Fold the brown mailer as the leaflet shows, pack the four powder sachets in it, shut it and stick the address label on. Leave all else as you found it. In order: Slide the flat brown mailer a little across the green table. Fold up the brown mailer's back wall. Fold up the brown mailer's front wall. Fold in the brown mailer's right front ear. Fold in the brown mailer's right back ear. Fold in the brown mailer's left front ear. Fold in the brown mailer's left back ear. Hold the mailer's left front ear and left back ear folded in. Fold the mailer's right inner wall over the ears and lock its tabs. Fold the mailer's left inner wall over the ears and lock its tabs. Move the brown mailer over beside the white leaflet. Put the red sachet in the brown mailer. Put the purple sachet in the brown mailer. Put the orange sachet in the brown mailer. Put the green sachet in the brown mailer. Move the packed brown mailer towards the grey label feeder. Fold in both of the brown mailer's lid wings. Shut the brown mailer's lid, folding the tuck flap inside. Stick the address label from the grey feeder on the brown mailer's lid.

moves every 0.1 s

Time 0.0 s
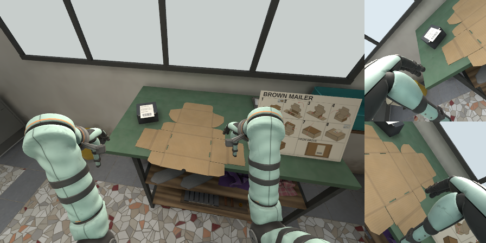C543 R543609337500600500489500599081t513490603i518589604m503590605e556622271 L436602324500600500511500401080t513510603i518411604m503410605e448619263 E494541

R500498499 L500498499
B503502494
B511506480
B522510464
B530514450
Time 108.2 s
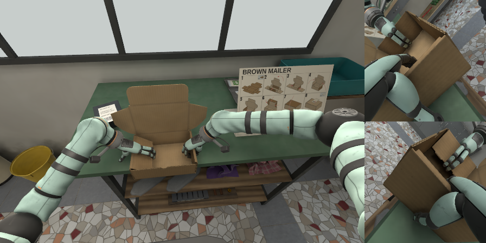C546 R511640334500600500401500489006t512529604i517546604m504547604e590565306 L457637328501600499401501489080t513523596i518395593m503393593e407609263 E494541

Lt500496502m500502501
Ri500500501 Lt500496502i500504503m500502501
L500500500t500496502i500504503m500502501
Rt501507498 Lt500496502i500505503m500502501
Lt500495503i499505503m500502502
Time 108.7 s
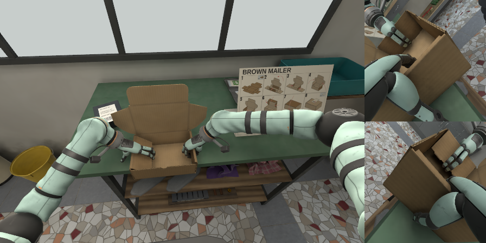C546 R511640334500600500401500489005t512528604i517546604m504547604e590565306 L456638328501600500401501489080t513517599i518398595m503397595e407609263 E494541

Rt501506499m500501500 L500500500t500495503i499506503m500502502
Rt501505499i500501500 Lt500494503i499507504m500503502
Rt501504499 L500500500t500493502i500508504m500504502
Rt500503499i500502501m500501501 Lt500492502i500509504m500505502
Rt500504499 Lt500492502i500509504m500505502
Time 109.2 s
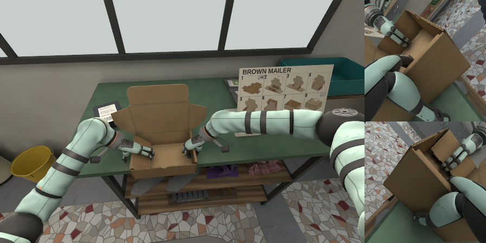C546 R511640334500600500401500489006t513528604i517546604m504548604e590565305 L456638328500600500401500489080t513507603i518404599m503402598e407609263 E494541

Rt501507498i500499500 L501500500t500492502i499509504m500505502
Rm500500501 Lt500492501i499509503m500504502
Lt500491501i499510503m500505502
L499500499t500491501i500511504m500505503
Rt501506498 Lt500492500i500510503m500505502
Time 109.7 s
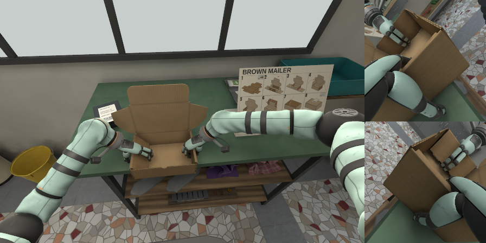C546 R511640334500600500401500489006t513528604i518546604m504548604e591566305 L456639328500600500401500489072t513495605i518412602m503408601e407609263 E494541

L500500500t500491500i500511503m500507503
L500500500t501480499i499522503m500517503
Rt501507498 Lt501481498i499522502m500517502
Rt501508498m500499500 L499500500t501481496i500523499m500517500
Rt501509498i500498500 Lt501483493i500523496m500515498
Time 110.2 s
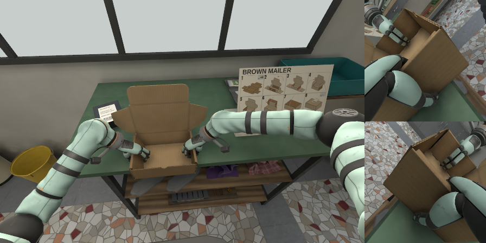C546 R511640334499600500401499489006t513529604i518546604m504548604e591566305 L456639328501600500401500489029t514474603i517433606m503430604e407609263 E494541

L500500499t502480491i500523494m500517498
L500501499t502479491i500523494m500514498
Rt501507498i500499500m500500501 Lt502477490i500523494m500512498
Rt500505498i500500501m500501500 L500500500t502475488i499522494m500511498
Rt500504499i500501501m500501501 L501500500t503474487i499519494m500509498
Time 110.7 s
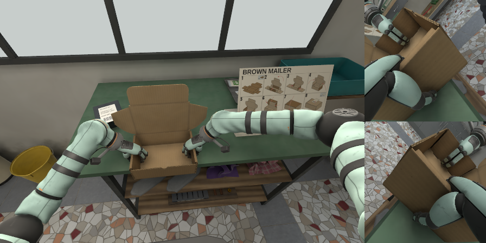C546 R511640334500600500401500489006t513528604i518546604m504548604e591565305 L456640328501600500401500488013t514470602i517445604m503444603e408609262 E494541

Rt500503499i500502501m500502501 Lt503472486i499519494m500508499
Ri500503501 Lt503471485i500519493m501508498
Rt500503500 Lt504469484i500519493m501509498
Lt504468482i499519492m501509497
Rt500504499i500502501 Lt504468481i498518492m500508497
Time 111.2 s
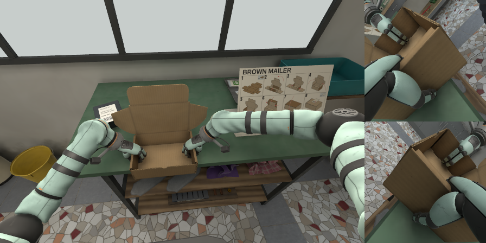C546 R511640334500600500401500489006t513528605i518546604m504548604e591566306 L456640328499600500401499488005t514469603i517451604m504450603e407609263 E494541

Rt500503499i500503501 Lt504468480i499517492
Lt504467479
L502500500t505466478m500506497
Li502516492
Rt501504499i500502501
hold
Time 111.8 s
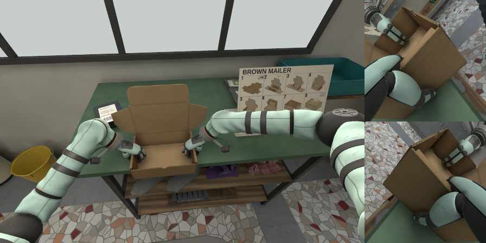C546 R511640334500600500401500489006t513528605i518546604m504548604e591566306 L455640328499600499401499489003t514468602i518452603m504451603e407609263 E494541

Rt500505499i500501501m500501501
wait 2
Rt500504499
Rt500503499i500502501
Li498515493
Rt500502499i500503501m500502501
hold
Rt500503499
Rt501506499i500501501m500501501
Rt501510497i500498500m500499500
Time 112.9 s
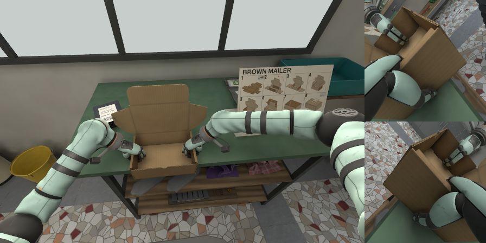C546 R511640334500600500401500489006t513528604i518546604m504548604e591566306 L455640328499600499401499489003t514468602i514452603m503451603e407609263 E494541

Rt501511497i500497500
Rt501509497i500498500
Rt501507498i500499500
Rt500506498i500501500m500501500
Rt500504499m500501501
hold
Rt501507498i500500501
Rt501509497i500498500m500499500
Lt504466478m500507496
Rt501508498i500499500
Rt501507498m500500501
hold
Rt500506498
Ri500500501
Rt500505499m500501501
hold
Ri500501500
Rt500504499i500502500
Rt500503499
Ri500502501m500502501
Rt500504499i500501501
Rt501507498i500499500m500501500 Lt503466478m501507496
Rt501508498m500500501
hold
Rt501509498i500498500m500499500
Rt501508498
Rt501507498i500499500
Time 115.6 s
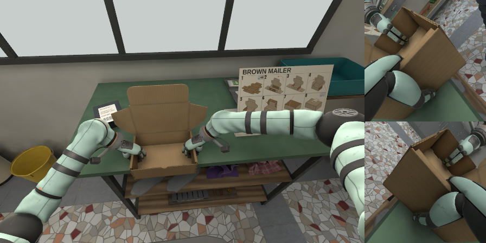C546 R511640334500600500401500489006t513528605i518546604m504548604e591566306 L455640328499600499401499489003t513468602i514452603m503452602e407609263 E494541

Rt500506498m500501500
Rt500504499i500501501
Rm500501501
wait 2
Rt500504499 L502501500t501481491i502509497m500504498
Rt500503499i500502501m500501501 L502503500t501500500i500501500m500501500
L501504500t500501500i500499500m500499500
Rt500502500 L500506500t500499500
Ri500503501 L499507500
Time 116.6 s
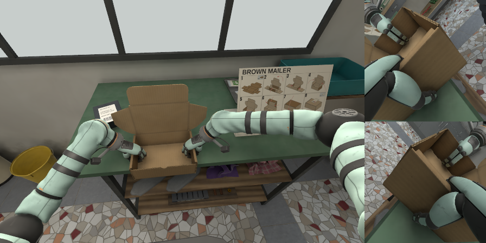C546 R511640334499600500401499489007t513528605i518546604m504548604e590566306 L455640328500600499401500489007t513471603i514452603m503451603e407609263 E494541

Rt500503500i500502501 L499508500m500501500
Rt500503499m500501501 Lt500499500i503494502m501496502
Rt500502499i500502501 Lt500493499i503498502m501498502
Lt501487496i502502500m501500501
Ri500503501 Lt501485495i501504499m500502500
Lt501487496i501503499 E498500
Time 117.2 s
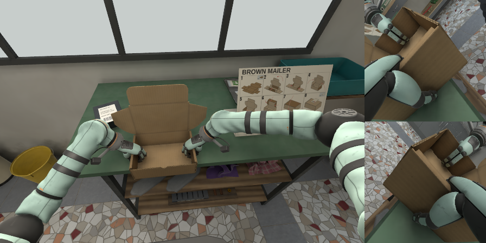C546 R511640335500600500401500489007t513528605i518546604m504548604e590566306 L455640329500600500401500488007t513471604i517452603m504450604e407609263 E494541

E481498
E452496
E419493
E395491
E387490
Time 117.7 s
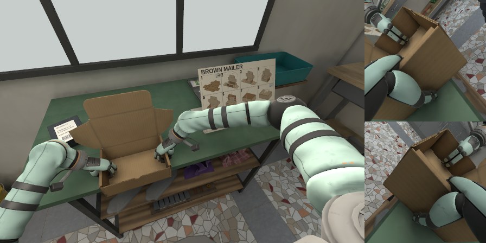C545 R479640333499600500408500461007t513528605i518546604m504548604e564566329 L428641312500600500408500460005t513470604i518453603m504451603e401610235 E477540

E398491
E427494
hold
hold
hold
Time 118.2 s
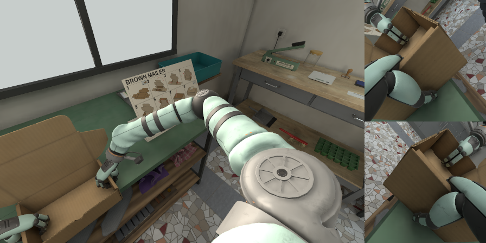C542 R442642318499600500428500430007t513528605i518546604m504548604e522568345 L402642279500600500429500430005t513470604i518453603m504451603e405611198 E456538

hold
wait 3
R502505501t501511496i500497499m500498499 L500507498t502478490i499509497m500504499
Rt503525489i499488495m500494497 L500506498t504466480i499517492m500508496
Rt505536479i499479489m500489494 Lt505463477i499519490m500509496
R502504501t506538476i499477487m500489494 Lt506463477i499520490m501510496
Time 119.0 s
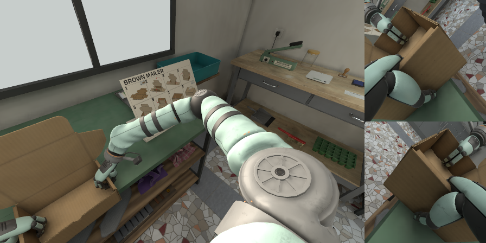C542 R442642317500600500429500430003t512530604i517546604m503546603e521567345 L402642278500600499430499429003t513469603i517454603m503453603e405611196 E455538

hold
L500506499
R502504501 Lt505463476m499509495
hold
hold
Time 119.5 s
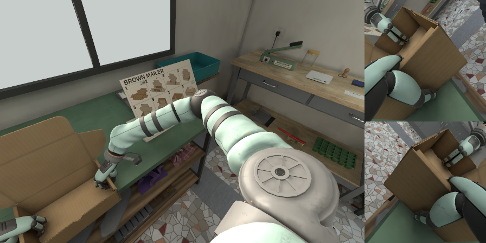C542 R442642317500600500429500430003t512530604i517546604m501546603e522567345 L402642278500600500430500429003t513469604i518454603m503453603e406611196 E455538

R502500501 L500502498e504503500
R502496501 L500498498
R505491498 L503493496
R509486494t506536477i499476486m503489494 L507487492t505464477i498521488
R510485492 L509485490
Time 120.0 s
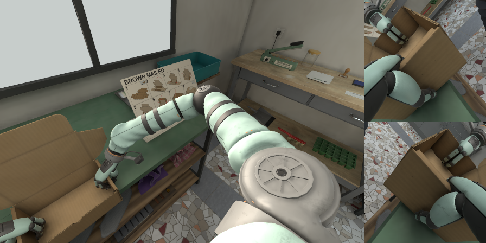C542 R444638315501600500429501430003t512531603i517546604m502547603e524564344 L404639276500600499430499429003t513468603i518453604m502452604e406611194 E455538

R510487492 L509487490
R507492495 L505493494
hold
hold
L500499499
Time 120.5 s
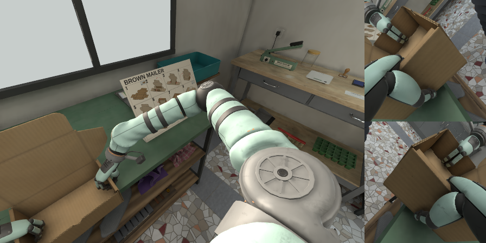C542 R446635313500600501429501430003t513531603i518546604m505547604e526561345 L406636274500600499430500429003t513468603i518453604m502452604e405610192 E455538

R502499500 B500496500
B500489500
B500481500
B500473500
B500465500
